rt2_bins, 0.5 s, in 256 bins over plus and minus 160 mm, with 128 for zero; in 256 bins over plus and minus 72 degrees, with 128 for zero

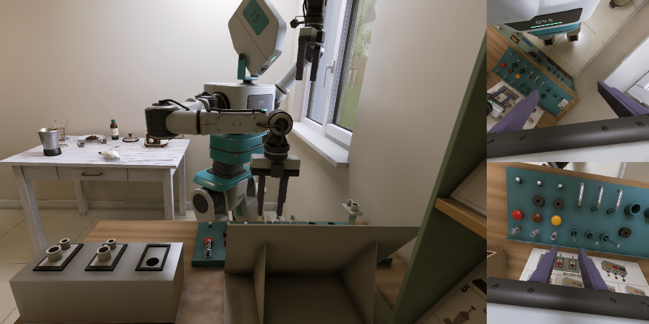R 424 -360 172, 0 -1 -100, 77 64 -1, 46. L 320 40 546, 0 0 -100, 0 100 0, 128. Base. Camera 720 -933 539, -54 78 -33, 81 59 5

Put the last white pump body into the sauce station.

0 176 212 124 128 128 128 164 128 128 128 128 128 128 0 128 128 128
